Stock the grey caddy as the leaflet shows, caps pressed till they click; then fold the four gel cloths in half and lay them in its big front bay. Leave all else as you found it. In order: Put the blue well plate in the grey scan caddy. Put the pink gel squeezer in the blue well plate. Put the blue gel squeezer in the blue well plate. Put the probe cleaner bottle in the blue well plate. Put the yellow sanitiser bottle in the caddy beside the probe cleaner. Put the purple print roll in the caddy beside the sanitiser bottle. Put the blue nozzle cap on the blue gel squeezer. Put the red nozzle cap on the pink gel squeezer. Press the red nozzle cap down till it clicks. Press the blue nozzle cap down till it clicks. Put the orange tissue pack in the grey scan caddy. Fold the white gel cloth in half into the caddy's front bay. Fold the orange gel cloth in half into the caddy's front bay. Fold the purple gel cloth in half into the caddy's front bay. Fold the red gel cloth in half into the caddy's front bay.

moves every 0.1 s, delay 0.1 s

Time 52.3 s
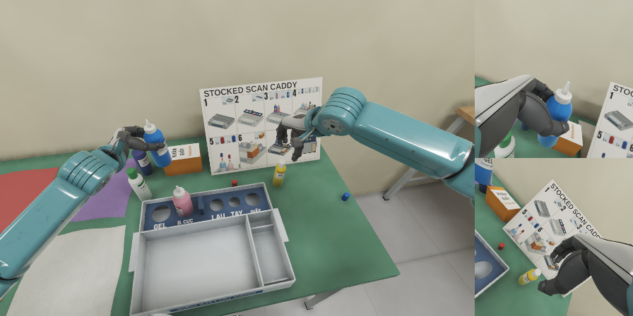C549 R534611356500600500467500594054t515512625i522582625m504582626e600567288 L439608361561555556568500426046t515486624i521426625m504425626e392596253 E500549

L500504464500510499500e475483472
L500505464500510500500e475481473
L500505464500511500500
L500505464500511500500
L500509466500510500500
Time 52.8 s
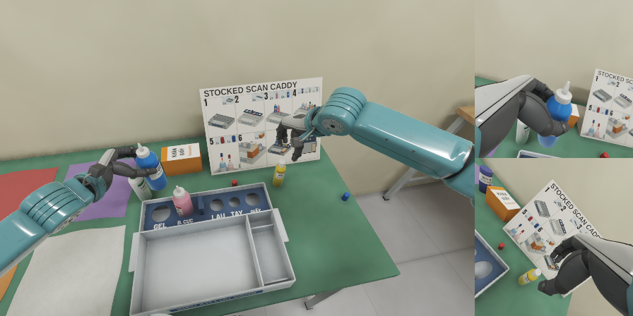C549 R534611356500600500467500594054t515512625i522582625m504582626e600567288 L440610341571555545553500415046t515486624i521426625m504425626e379587238 E500549

L501514469500509500500
L501519479500506500500
L500522490500503500500
L499519497
L500514499
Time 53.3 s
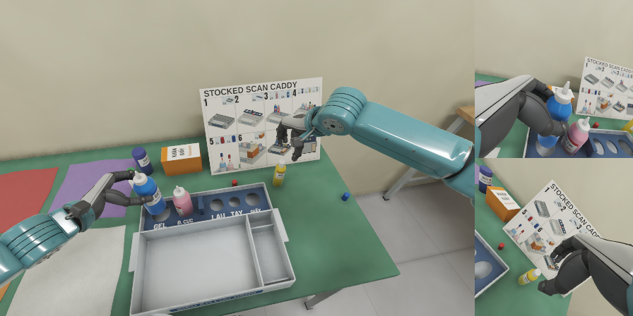C549 R534611356500600500467500594054t515512625i522582625m504582626e600567288 L440618328576555535542500409046t515486624i521426625m504425626e375582228 E500549

L500507500
hold
hold
hold
L500500500
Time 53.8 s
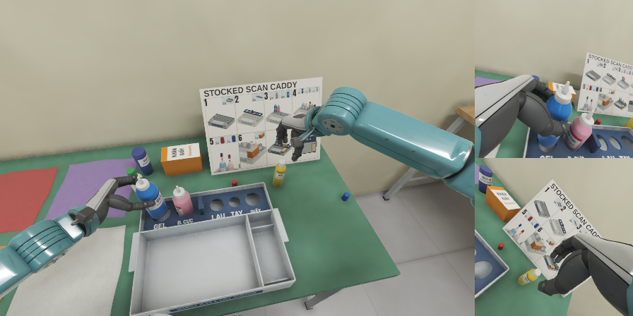C549 R534611356500600500467500594054t515512625i522582625m504582626e600567288 L440622328576555535542500409046t515486624i521426625m504425626e376584228 E500549

L501501501499500501500
L502502501
L502502501500500501500
L501503501500500501500
L500504501
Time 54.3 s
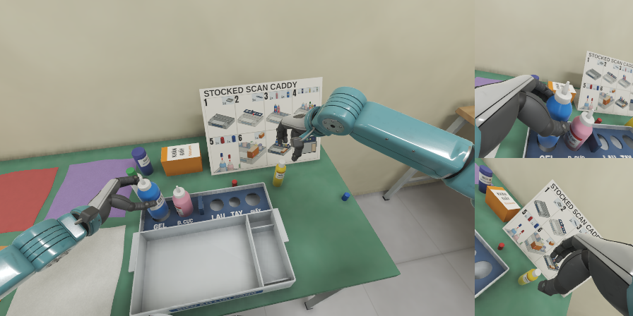C549 R534611356500600500467500594054t515512625i522582625m504582626e600567288 L440623328575556535542500409046t515486624i521426625m504425626e377585228 E500549

L500505500
L500505500
L500505500
L500505500
L500506500
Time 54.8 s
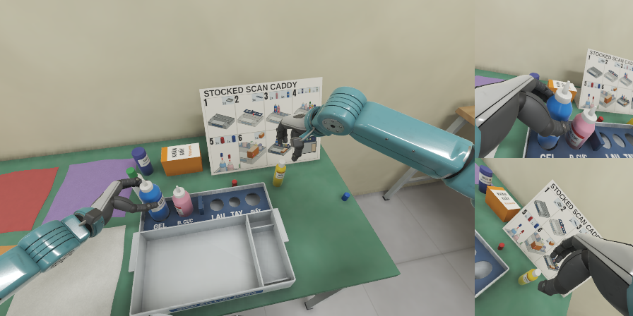C549 R534611356500600500467500594054t515512625i522582625m504582626e600567288 L440626328575557534542500409045t516486624i521426625m504425626e378586228 E500549

L500506500
L500505500
L500505500
L500505500
L500506500
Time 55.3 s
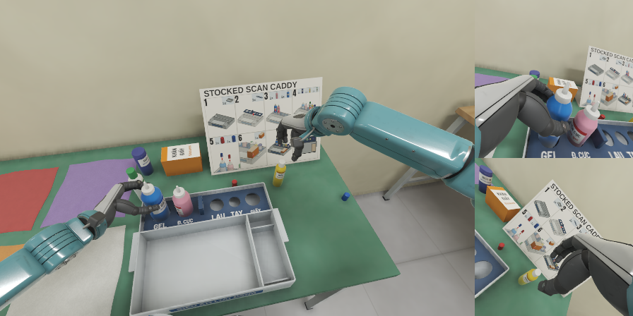C549 R534611356500600500467500594054t515512625i522582625m504582626e600567288 L441629328575557534542500409045t516486624i521426625m504425626e379587228 E500549

L500505500
L500505500
L499505500
L499506500
L500505500
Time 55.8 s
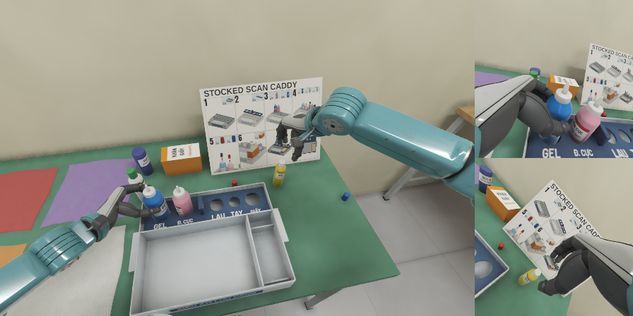C549 R534611356500600500467500594054t515512625i522582625m504582626e600567288 L440633328575557534542500409045t516486624i521426625m504425626e380589228 E500549

L500505500t500483498m501507498
L500506500
L500506500
L500505500
L500505500
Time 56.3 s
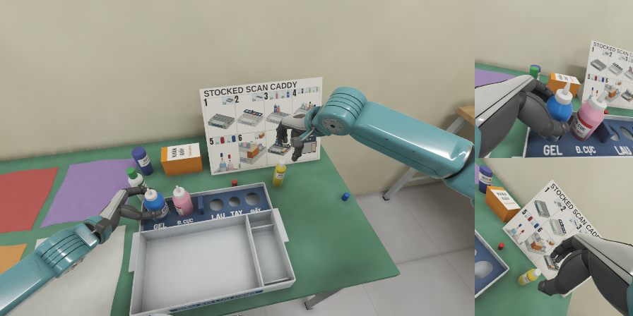C549 R534611356500600500467500594054t515512625i522582625m504582626e600567288 L441636328575557534542500409046t515486624i521427625m504425625e382590228 E500549

L500505500
L500506500
L500500500
hold
hold
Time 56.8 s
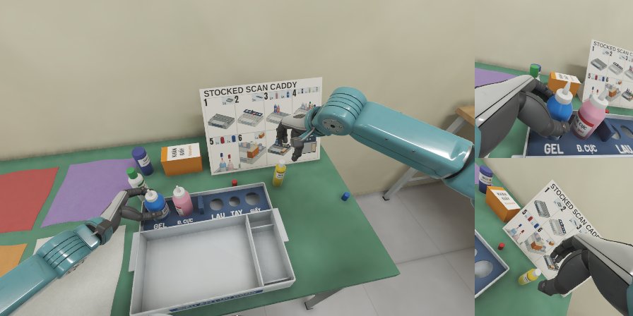C549 R534611356500600500467500594054t515512625i522582625m504582626e600567288 L440637328575557534542500409046t515487624i521427625m505425625e382591228 E500549

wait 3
Lt501485498i499508498m500505499
Lt500494500i500504500m500502500
Lt500501500i500499500m500499500
Lt500501500
Lt500501500i500498500m500498500
Lt500502500i500498500m500498500
Lt500504500i500495500m500495500
Lt500508500i500488500m500489500
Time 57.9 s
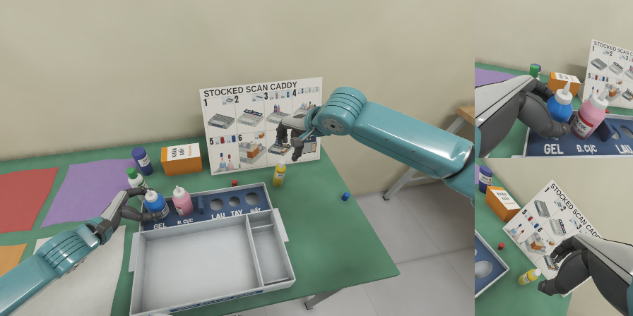C549 R534611356500600500467500594054t515512625i522582625m504582626e600567288 L441637328575557534542500409051t515489625i521424626m504423625e382591228 E500549

Lt500510500i500486500m500487500
Lt500505500
hold
hold
hold
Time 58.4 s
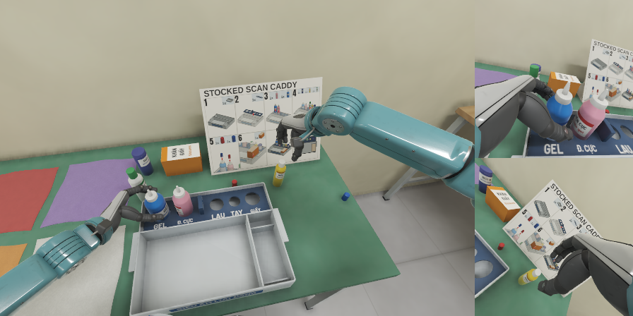C549 R534611356500600500467500594054t515512625i522582625m504582626e600567288 L441637328575557534542500409074t515498625i521409626m504409626e382591228 E500549

hold
L492494497i500499500
L483487493500500501500m500499500
L475479492499501503500
L472472494498501506500
L476470503496501510500
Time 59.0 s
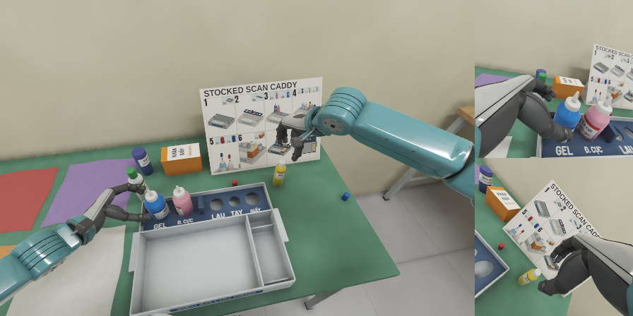C549 R534611356500600500467500594054t515512625i522582625m504582626e600567288 L433630326573559534541501409075t515498625i521408626m504408625e377584226 E500549

L483471511494502514500t500501500
L488473516494502516500t500496500i500502500m500501500
L490476518494502516500t500499500i500501500
L492479517494502516500t500496500i500502500m500502500
L494482517493502516500t499500500i500501500
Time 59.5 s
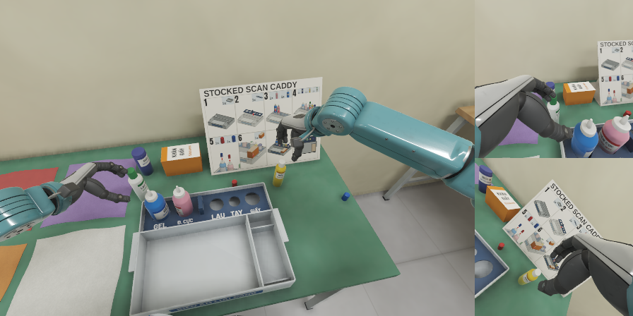C549 R534611356500600500467500594054t515512625i522582625m504582626e600567288 L424617332556579525538502408072t515496625i521409626m504409626e366565237 E500549

L496486517493502516500t500497500i500502500
L498490517494502516500t500501500i500499500
L499494516494502516500t500496500i500502500m500501500
L500498516494502516500t500501500i500499500m499500500
L501501516493502516500t500496500i500503500m500501500
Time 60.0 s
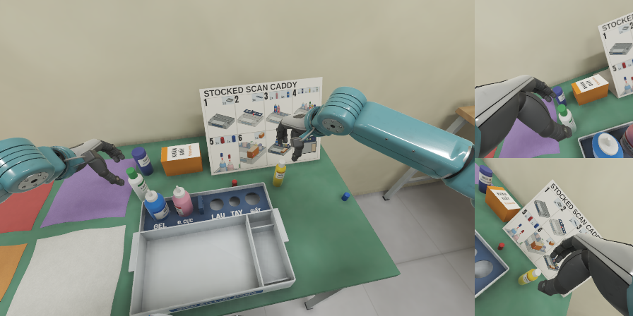C549 R534611356500600500467500594054t515512625i522582625m504582626e600567288 L421612340531594513534502406068t515494625i521411626m504410626e370568250 E500549

L502505516493502516500t500500499i500502500m500502500
L502512516494502516500t500498500m500501500
L502521514495502515500t500492500i500505500m500504500
L502532510496501511500t500499500i500501500m500501500
L501540506498501507500m500502500
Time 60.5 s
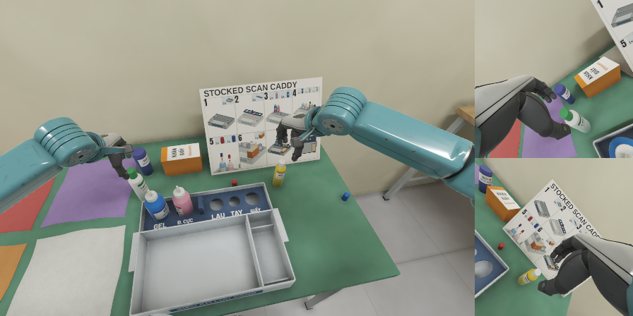C549 R534611356500600500467500594054t515512625i522582625m504582626e600567288 L421619348504600501530500405060t515489624i521415626m504413626e380576265 E500549

L500540502i500499500e508512499
L500535500e505509497
L500525499
L500517499
L500508500
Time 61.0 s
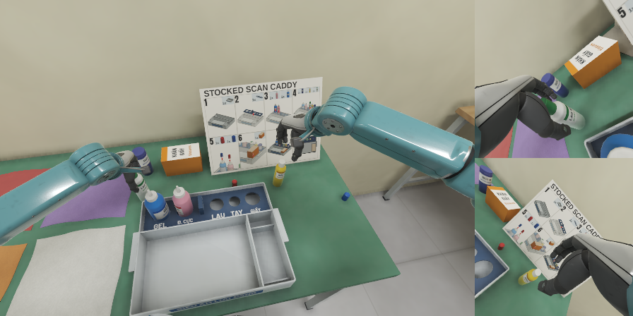C549 R534611356500600500467500594054t515512625i522582625m504582626e600567288 L421636348500600500530500404062t515491624i521414626m504414626e385582266 E500549

L500503500
hold
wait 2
Lt500494500i500504500m500505500
hold
Li500504500m500505500
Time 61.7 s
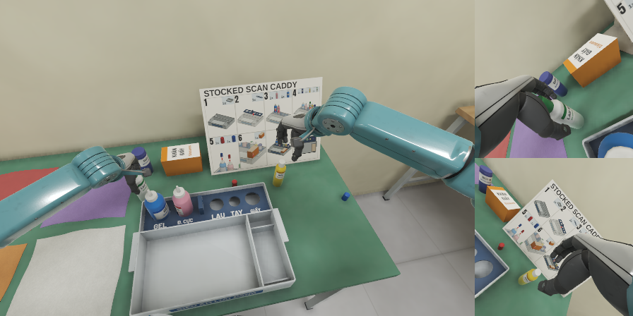C549 R534611356500600500467500594054t515512625i522582625m504582626e600567288 L421638348500600500530500405060t515490624i521415626m504415626e385583265 E500549

Lt500496500i500505500m500505500
Lt500496500i500505500m500505500
Lt500496500i500505500m500506500
Lt500496500i500505500m500506500
Lt500497500i500505500m500506500
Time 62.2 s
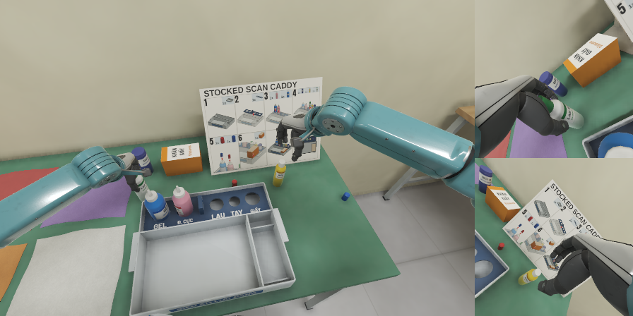C549 R534611356500600500467500594054t515512625i522582625m504582626e600567288 L421638348500600500530500405045t515483624i521423626m504424626e385583265 E500549

Lt500496500i500506500m500506500
Lt500496500i500506500m500506500
Lt500501500i500506500m500501500
Lt500497499i500502499m500501499
Lt500490498i500504498m500503498
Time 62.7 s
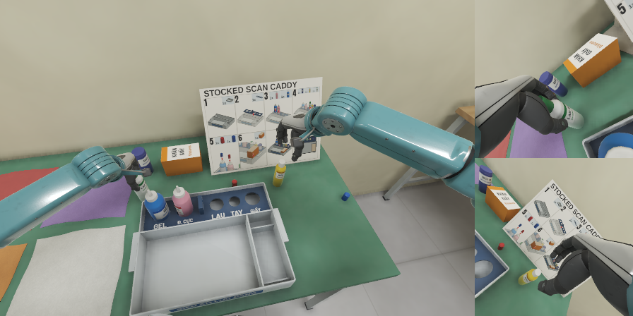C549 R534611356500600500467500594054t515512625i522582625m504582626e600567288 L421637348500600500530500405036t515481625i521430626m504431626e385583265 E500549

Lt501485497i500506498m500504498
Lt501489499i500505499m500503499
Li500506499m500504499
hold
hold
hold
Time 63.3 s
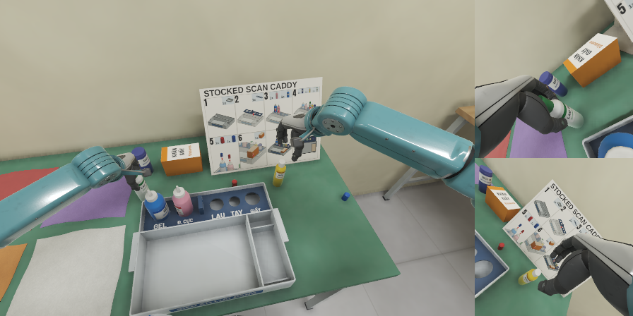C549 R534611356500600500467500594054t515512625i522582625m504582626e600567288 L421638348500600500530500405033t515479624i521430625m504431625e385583265 E500549

L500491500
L500482501
L500471502t500490498
L500464501
L502461501t501488498i499507499
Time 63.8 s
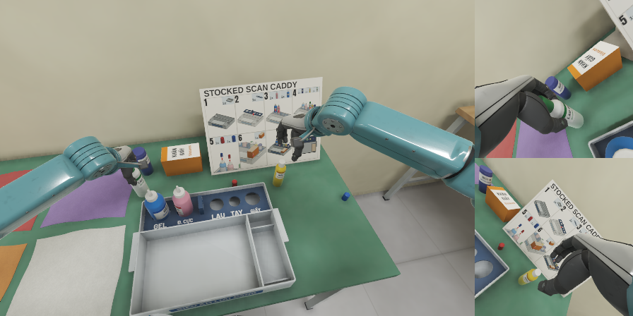C549 R534611356500600500467500594054t515512625i522582625m504582626e600567288 L421629349500600501530501405033t515479624i521430625m504431625e384581266 E500549

L505463502t501487497i499508498m500505499
L515469504499501500500t501486497i499509498
L525477506499502500500
L533487507500503500500
L536495507500503500500e520504520
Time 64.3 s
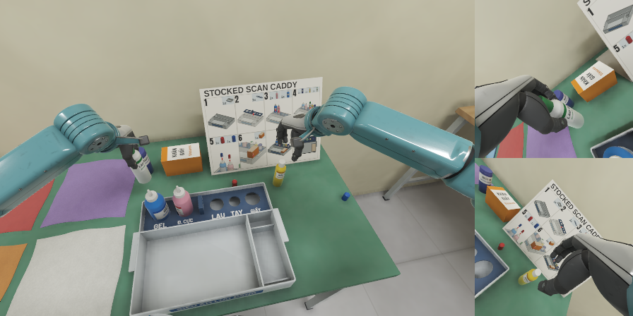C549 R534611356500600500467500594054t515512625i522582625m504582626e600567288 L429613351500600500528500404033t515479624i521430625m504431625e386578272 E500549

L537499507500503500500e522504520
L537500507500503500500
L538500507500503500500
L537499507500503500500
L537499506500503500500
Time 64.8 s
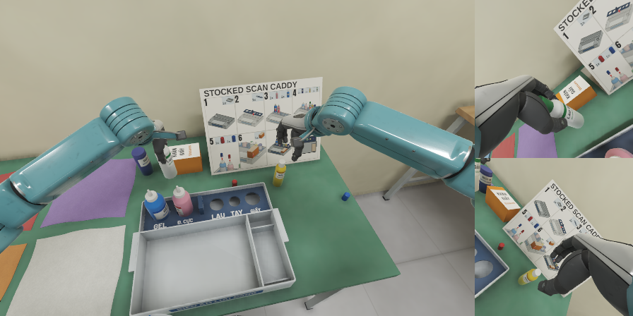C549 R534611356500600500467500594054t515512625i522582625m504582626e600567288 L449613354500600500522500403033t515479624i521430625m504431625e398580283 E500549

L537500504501503500500
L538500499501503500500
L537499494500503499500
L533500486e518503506
L530500478500501500500
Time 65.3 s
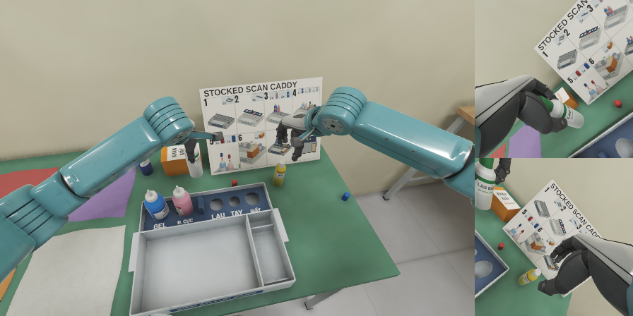C549 R534611356500600500467500594054t515512625i522582625m504582626e599567288 L468612354500600500517500402033t515479624i521430625m504431625e412582289 E500549

L525500472500501500500
L522501469
L519504469
L517508471
L512515480
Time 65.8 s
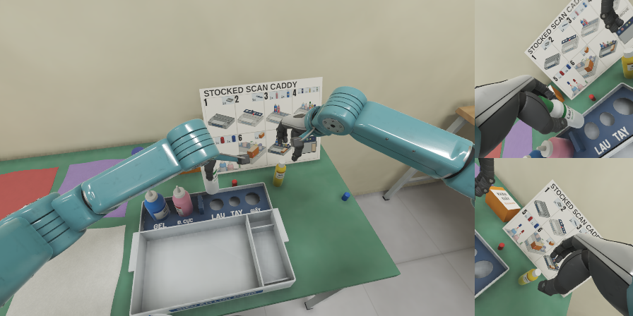C549 R534611356500600500467500594054t515512625i522582625m504582626e600567288 L480614338500600500516500401033t515479624i521430625m504431625e419587288 E500549

L506520490
L502519497
L500514499t500487497m501505498
L500507500
hold
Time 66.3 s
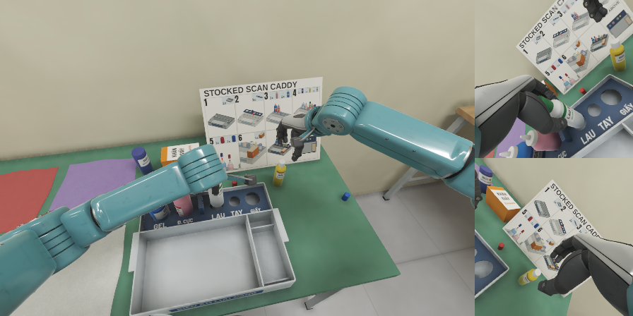C549 R534611356500600500467500594054t515512625i522582625m504582626e600567288 L483622334500600500516500401033t515479624i521430625m504432625e420591284 E500549

hold
hold
L499500501
L499502501e498497501
L499505501
L499505501
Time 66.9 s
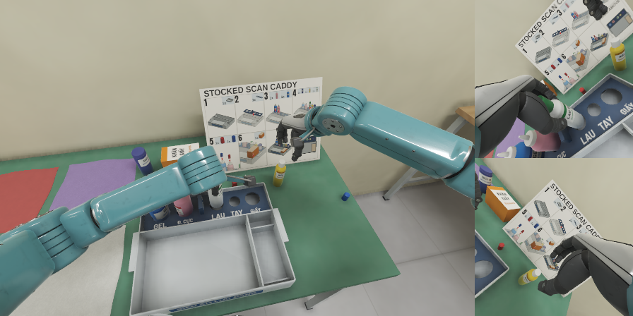C549 R534611356500600500467500594054t515512625i522582625m504582626e600567288 L483623335500600500516500401033t515479624i521430625m504432625e420591284 E500549

L499506500
L500505500
L500506500
L500505500
L500505500
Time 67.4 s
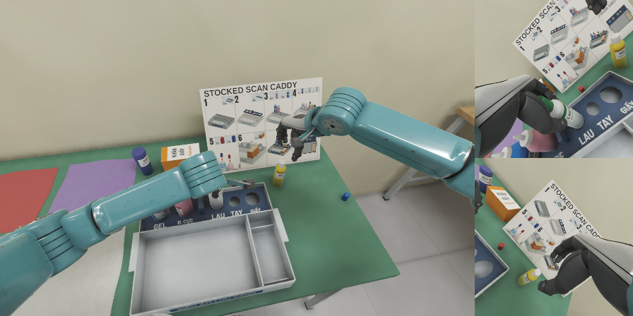C549 R534611356500600500467500594054t515512625i522582625m504582626e600567288 L482627335500600500516500401033t515479624i521430625m504432625e419592284 E500549

L500505500
L500505500
L500505500
L500506500
L500506500
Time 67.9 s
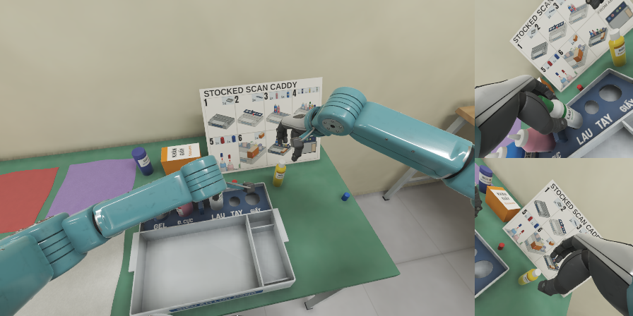C549 R534611356500600500467500594054t515512625i522582625m504582626e600567288 L482630335500600500516500401033t515479624i521430625m504432625e419593282 E500549

L500505500
L500505500
L500505500
L500505500
L500505500
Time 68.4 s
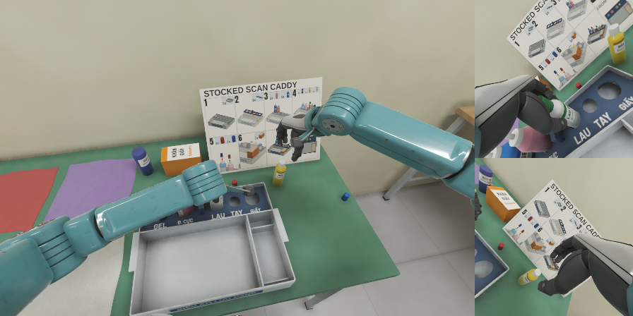C549 R534611356500600500467500594054t515512625i522582625m504582626e600567288 L482633335500600500516500401033t515479624i521430625m504432625e419594282 E500549

L500505500
L500505500
L500506500
L500506500
L500505500
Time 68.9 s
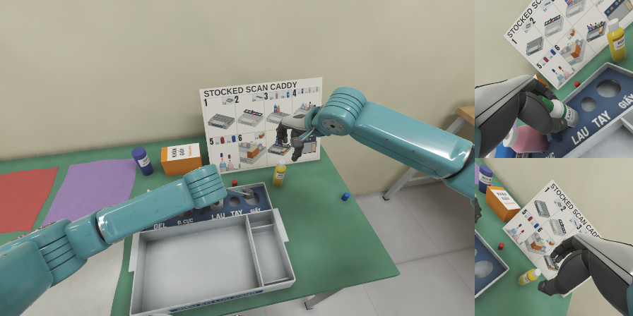C549 R534611356500600500467500594054t515512625i522582625m504582626e600567288 L482636335500600500516500401033t515479624i521430625m504432625e419595281 E500549

L500505500
L501505500
L500499500
hold
L500500500
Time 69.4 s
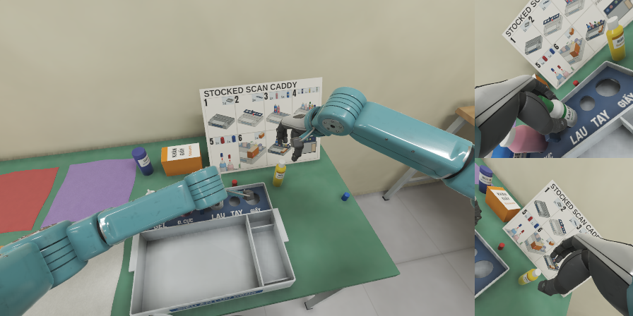C549 R534611356500600500467500594054t515512625i522582625m504582626e600567288 L482637335500600500516500401033t515479624i521431625m504432625e420595280 E500549

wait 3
L500500500t500488498i500507499m500504499
Lt500495499i500503499m500502499
Lt500501500i500499500m500499500
Lt500501500
Lt500501500i500498500m500498500
Lt500502500i500498500m500498500
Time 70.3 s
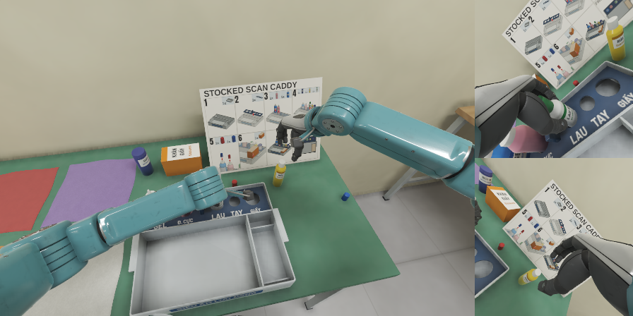C549 R534611356500600500467500594054t515512625i522582625m504582626e600567288 L483637335500600500516500401037t515481624i521429625m504430625e419595280 E500549

Lt500504500i500495500m500495500
Lt500510500i500490500m500488500
Lt500510500i500488500m500487500
Lt501506500
hold
hold
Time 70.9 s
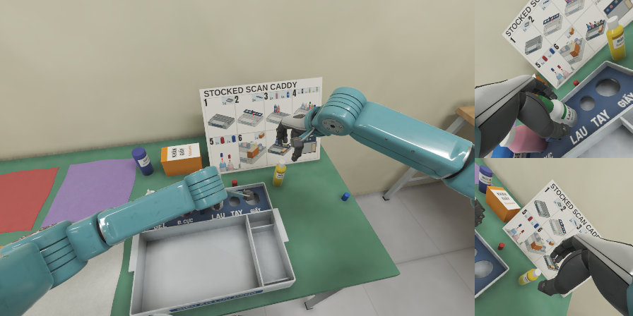C549 R534611356500600500467500594054t515512625i522582625m504582626e600567288 L482637335500600500516500401060t515491624i521416625m504416625e419595280 E500549

hold
hold
L500490500
L500478500t500501500m500499500
L500466500
L500458500i500499500
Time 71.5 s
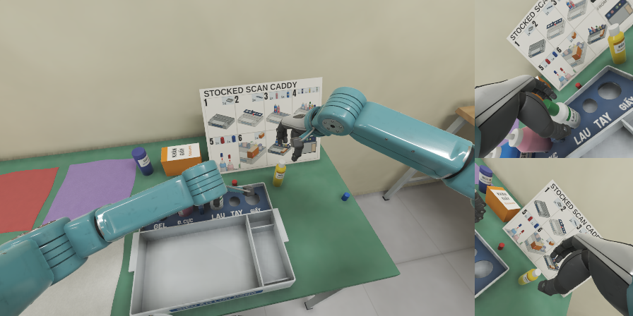C549 R534611356500600500467500594054t515512625i522582625m504582626e600567288 L482631335500600500516500401062t515492624i521415625m504415625e419594281 E500549

L497455502
L493457505m500499500e498483516
L483466512
L472476519
L465488524
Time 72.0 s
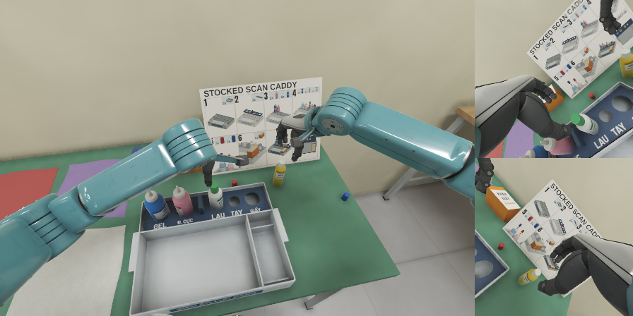C549 R534611356500600500467500594054t515512625i522582625m504582626e599567288 L477610339500600500516500401064t515492624i521414625m504414625e418587288 E500549

L463496526t500501500i500499500
L462500527
L462500527
L462499526
L462500526m500499500e481488497
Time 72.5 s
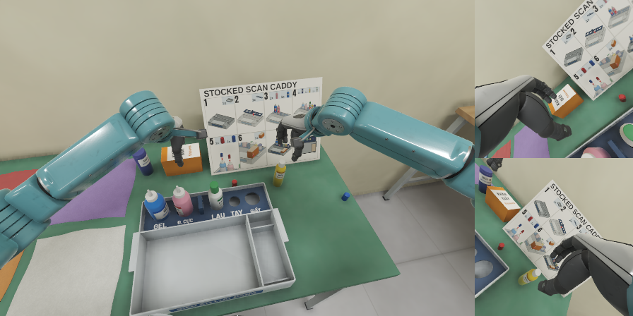C549 R534611356500600500467500594054t515512625i522582625m504582626e600567288 L458608353500600500516500401065t515493624i521413625m504414625e406582287 E500549

L462501526
L462503526t500501500i500499500
L461507523
L461511521m500499500
L461516519
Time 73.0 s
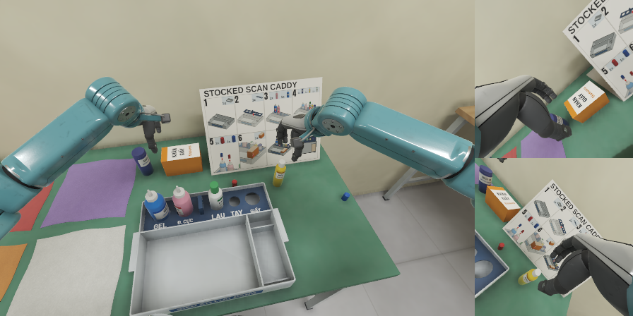C549 R534611356500600500467500594054t515512625i522582625m504582626e600567288 L438610366500600500516500401066t515494624i521413625m504413625e398577285 E500549

L463520518
L464523517
L467526515
L474532511
L483538508
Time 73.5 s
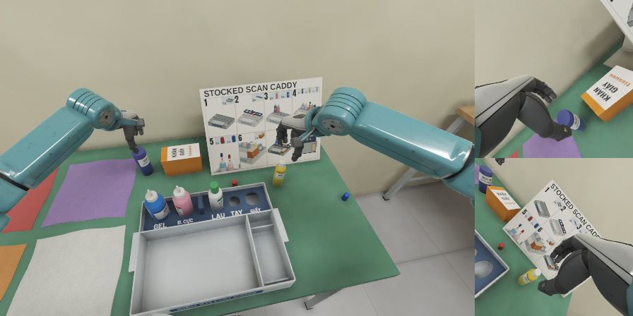C549 R534611356500600500467500594054t515512625i522582625m504582626e600567288 L419622375500600500516499401067t515494624i521412625m504412625e395577283 E500549

L492538504
L498533501
L500524500
L500517499
L500509500
